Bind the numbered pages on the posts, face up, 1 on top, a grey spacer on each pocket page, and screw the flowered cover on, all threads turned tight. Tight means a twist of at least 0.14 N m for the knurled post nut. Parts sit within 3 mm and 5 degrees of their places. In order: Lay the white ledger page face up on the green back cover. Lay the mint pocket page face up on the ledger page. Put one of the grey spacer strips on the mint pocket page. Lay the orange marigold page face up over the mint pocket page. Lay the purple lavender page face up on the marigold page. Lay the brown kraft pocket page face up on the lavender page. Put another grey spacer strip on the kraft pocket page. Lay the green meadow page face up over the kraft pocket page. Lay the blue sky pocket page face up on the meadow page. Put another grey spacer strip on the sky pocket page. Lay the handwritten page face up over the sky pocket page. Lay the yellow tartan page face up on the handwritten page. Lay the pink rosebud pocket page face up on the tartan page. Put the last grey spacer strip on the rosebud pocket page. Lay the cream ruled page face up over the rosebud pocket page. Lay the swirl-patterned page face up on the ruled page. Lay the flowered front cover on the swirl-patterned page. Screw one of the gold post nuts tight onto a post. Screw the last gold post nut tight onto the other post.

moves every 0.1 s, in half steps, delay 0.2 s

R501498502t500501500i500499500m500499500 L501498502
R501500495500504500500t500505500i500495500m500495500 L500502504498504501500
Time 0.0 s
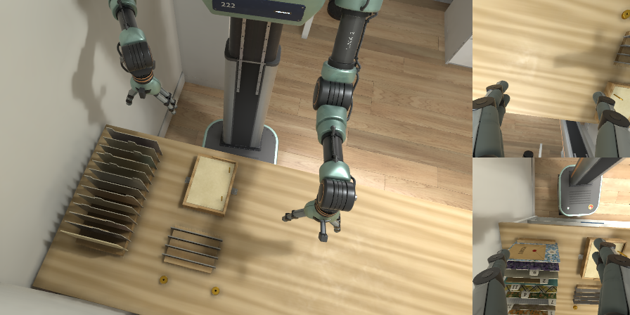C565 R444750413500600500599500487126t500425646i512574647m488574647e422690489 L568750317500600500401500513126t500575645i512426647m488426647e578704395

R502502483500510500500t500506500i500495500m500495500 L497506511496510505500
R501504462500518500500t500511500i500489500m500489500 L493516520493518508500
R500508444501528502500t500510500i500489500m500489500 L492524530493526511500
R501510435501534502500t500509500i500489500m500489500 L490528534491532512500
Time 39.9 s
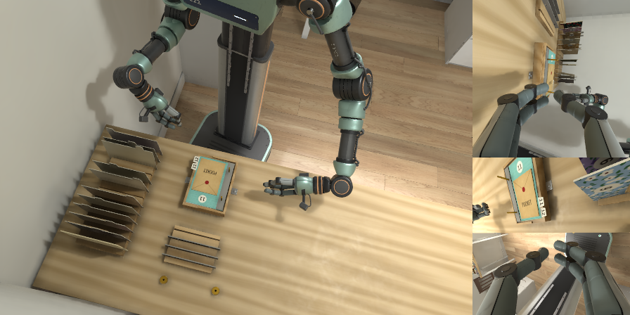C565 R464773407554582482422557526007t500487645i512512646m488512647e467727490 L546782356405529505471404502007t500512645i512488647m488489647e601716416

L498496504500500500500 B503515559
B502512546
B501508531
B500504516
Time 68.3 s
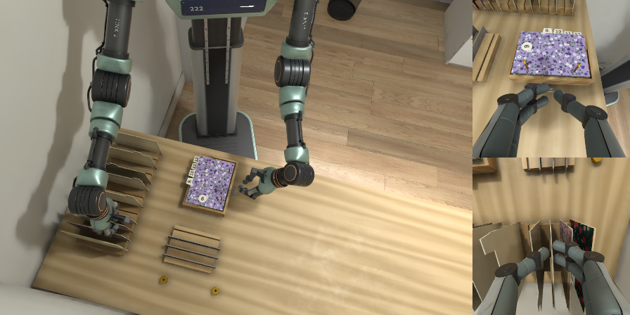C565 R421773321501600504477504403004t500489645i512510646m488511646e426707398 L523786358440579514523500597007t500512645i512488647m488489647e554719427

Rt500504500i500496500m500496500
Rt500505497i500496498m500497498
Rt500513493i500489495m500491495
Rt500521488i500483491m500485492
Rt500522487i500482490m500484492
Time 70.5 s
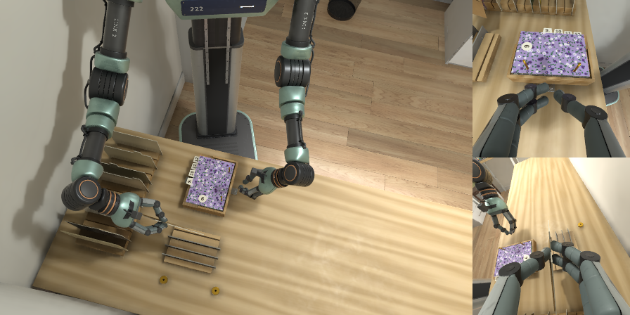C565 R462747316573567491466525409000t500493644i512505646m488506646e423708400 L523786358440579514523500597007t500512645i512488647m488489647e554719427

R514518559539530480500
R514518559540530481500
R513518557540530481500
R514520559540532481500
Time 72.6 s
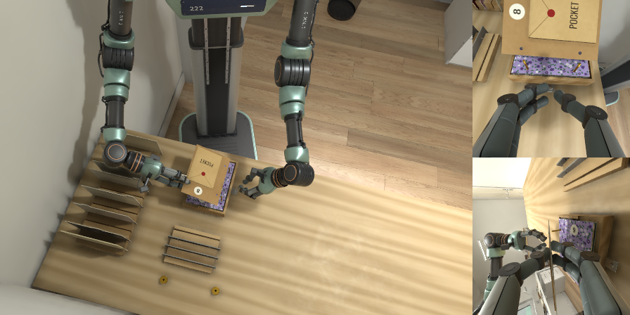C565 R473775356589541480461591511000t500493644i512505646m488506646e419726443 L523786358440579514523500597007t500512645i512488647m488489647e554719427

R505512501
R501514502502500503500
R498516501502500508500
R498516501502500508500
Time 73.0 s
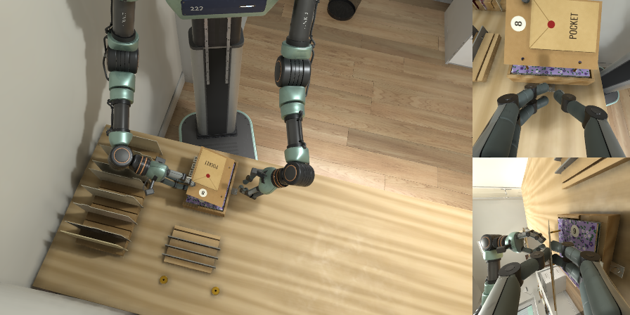C565 R477778355589541480461591512000t500493644i512505646m488506646e423727441 L523786358440579514523500597007t500512645i512488647m488489647e554719427

R499512503502500508500
R499506503501500506500
hold
hold
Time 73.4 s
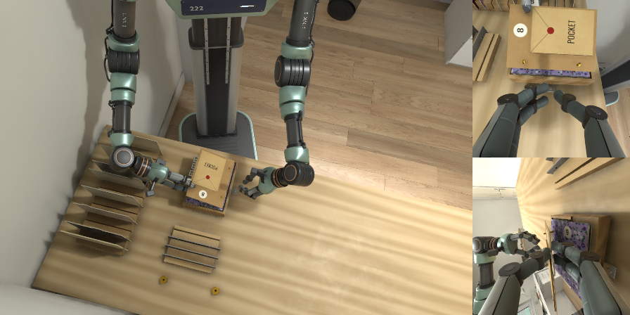C565 R476782355587545481456589514000t500493644i512505646m488506646e424727440 L523786358440579514523500597007t500512645i512488647m488489647e554719427

hold
R499506503501500506500 L517498502500496496500
R499514503503500512500 L537500500499490491500
R499520503505500516500 L563502498501480486500
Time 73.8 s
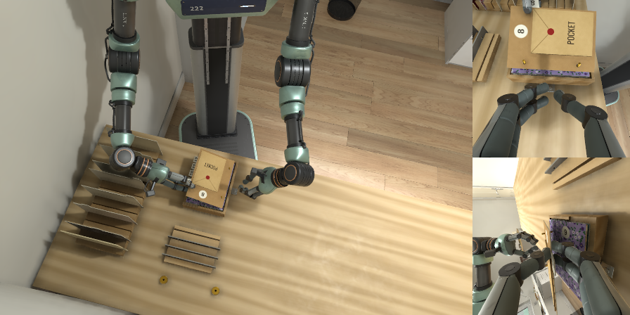C565 R476782355586547481455588514000t500493644i512505646m488506646e424727441 L523786358440579514523500597007t500512645i512488647m488489647e555719427

R499522503504498519500 L583502496501472481500t500501500m500499500
R498524504505498520500 L596504495500468477500
R498526504505500520500t500520489i500481490m500483492 L603504494502466476500
R498522504506500518500 L605504494502466476500
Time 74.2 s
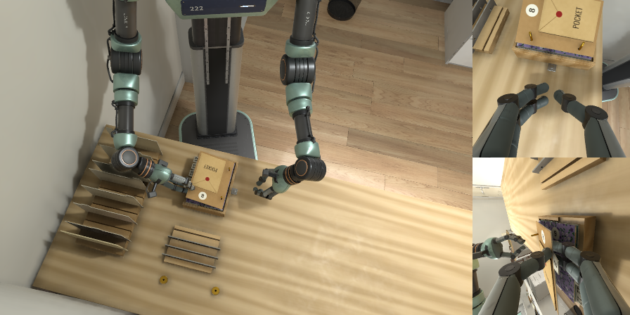C565 R476787355580557483445582516000t500494644i512506646m488507646e426727440 L537787357448585506507497600008t500513645i512488647m488488647e559721431

R498516504504500514500t500515492i500485492m500486493 L603504494502466476500i500499500
R498510501t500505498i500494498m500495498 L603504494501466474500
R498504501500500504500t500499500i500500499m500501500 L602504492501466474500
Rt500498500i500501499m500501499 L602504492501466474500
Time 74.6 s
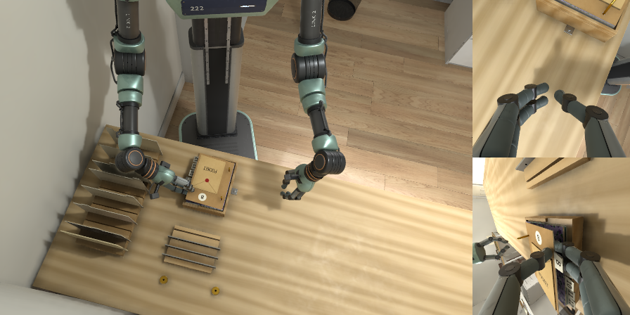C565 R475792355574566485437575518000t500494644i512506647m488508647e428727440 L557788355462592497484496599008t500513646i512488647m488488647e568723435

R499496503t500497500i500502499m500502499 L603504491503466473500m500499500
R491496505500500507500 L604504493503464473500
R482496506502500515500t500498500 L600504493502466476500
R473496509501500522500 L597504492500468477500
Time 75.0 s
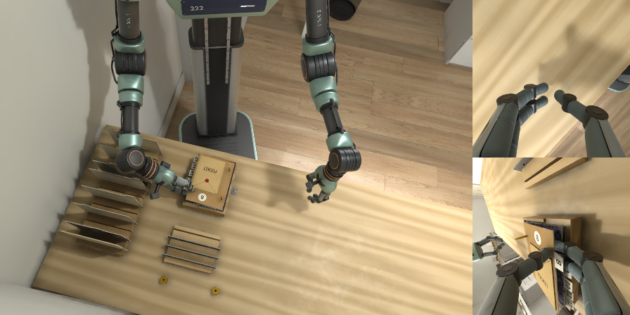C565 R475792356572568485435574518002t500491644i512510647m488511647e429728439 L583790353484598492457501590009t500513645i512487647m488488647e576722436

R471490510502500524500 L588502493500472477500
R471470510500498521500 L567502496501476481500
R476448510499496514500 L546500496500484488500
R480434530496488514500i500501500m500501500 L522500501500492493500
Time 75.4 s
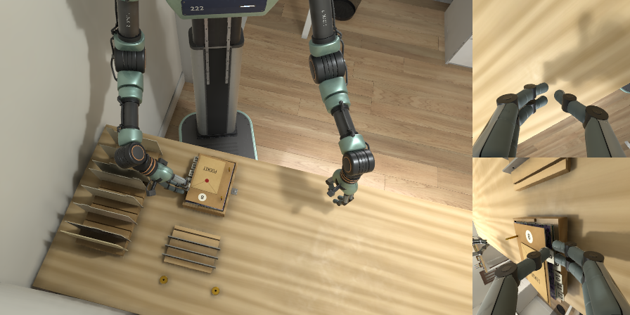C565 R469791357561578486424562519004t500489644i512510646m488511647e428728442 L603791351502600491439508578009t500513645i512487647m488487647e582719433

R487430549492476514500t500499501i500502500
R490442571486466515500t500498501 L498498504
R492454581484460516500
R495460586483456519500
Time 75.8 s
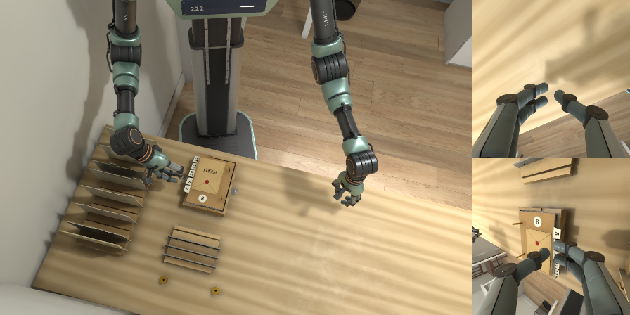C565 R466779362554583489417555510005t500489644i512511646m488512646e424728448 L607791351507599492435511575009t500513645i512487647m488487647e583718431

R493462583483456519500
R493466580485458518500 L500498500
R494468573487464517500
R495476556491472512500
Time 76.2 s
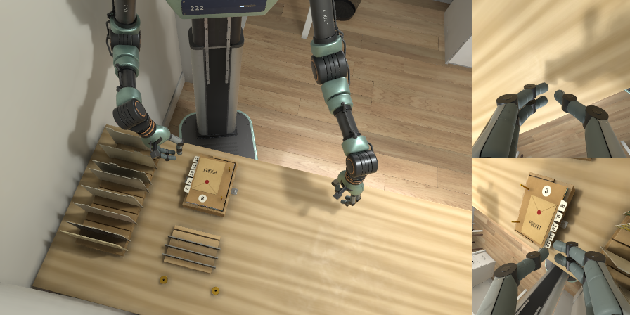C565 R463770382544589493413541473007t500488645i512512646m488512646e422727462 L607791351507599492435511575009t500513645i512487647m488487647e583718431

R497484539493480508500
R498492520
hold
hold
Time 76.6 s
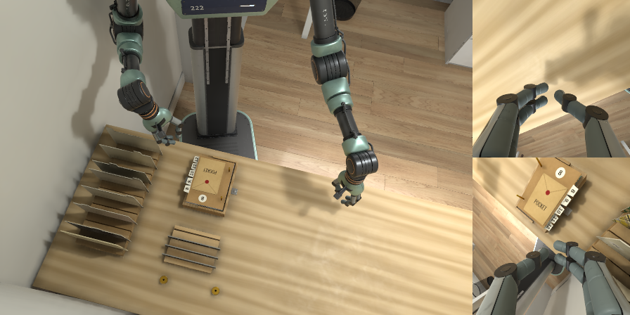C565 R462765392538592494416531455007t500488645i512512646m488512646e423725472 L607791351507599492435511575009t500513645i512487647m488487647e583717431

R500498500500500500500
hold
hold
hold
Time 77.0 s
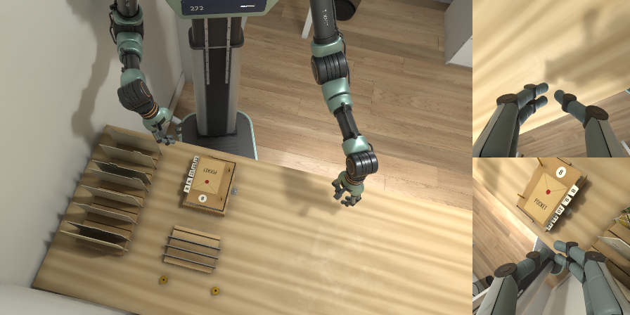C565 R462765392538593495416531455007t500488645i512512646m488512646e423725472 L607791351507599492435511575009t500513645i512487647m488487647e583717431

B500501495
B499502486
B499504475
B499505465
B498506455
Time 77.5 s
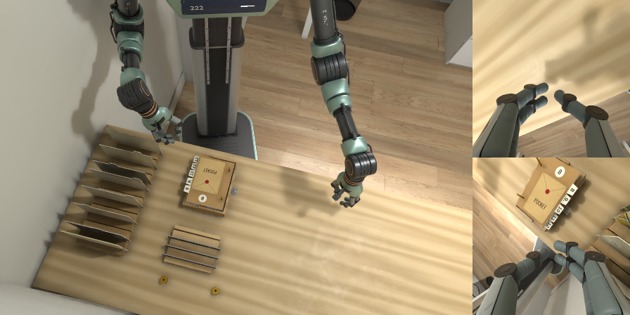C565 R461765393537593494416531456007t500488645i512512646m488512646e424725473 L606791349507599492436511576009t500513645i512487647m488487647e583717430

B498507448
B498509440
B498510433
B497511425
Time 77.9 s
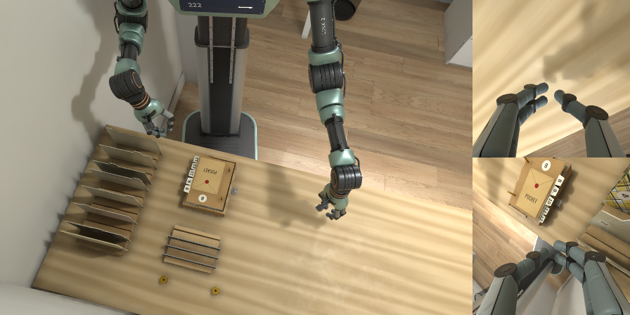C565 R453765399536593489411531467007t500488645i512512646m488512646e426725484 L591791338506599491446511584009t500513645i512487647m488487647e578717421

B497511423
B497512420
B497512418
B498512417
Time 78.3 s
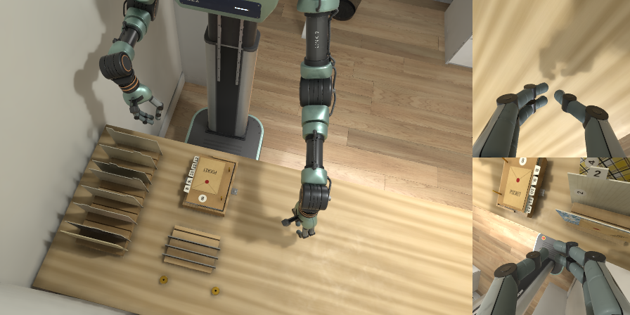C565 R443765412533593482406531487007t500488645i512512646m488512646e434725500 L564791322504599490465511593009t500513645i512487647m488487647e569717406

B498512418
B497511421
B497511424
B498510430
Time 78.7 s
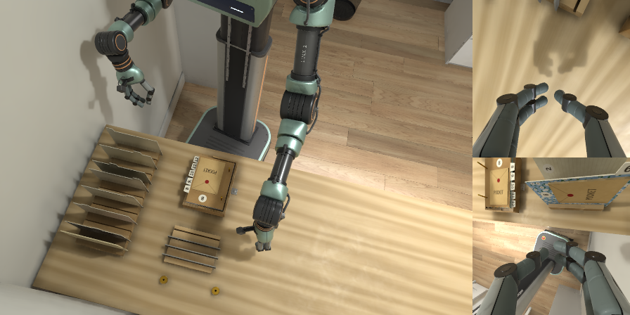C565 R434765426529592475405531507007t500488645i512512646m488512646e446725516 L535791313502599489485511598009t500513645i512487647m488487647e555717392

B498510434
B498508443
B498507452
B498506460
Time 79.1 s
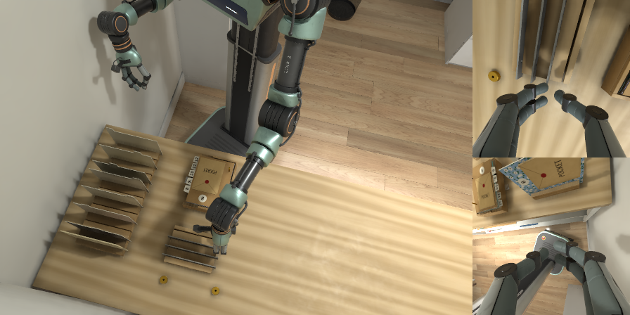C565 R429765444522592469410531529007t500488645i512512646m488512646e460725527 L499791311499599489509511599009t500513645i512487647m488487647e541717384

B499504471
B499502481
B500501491
hold
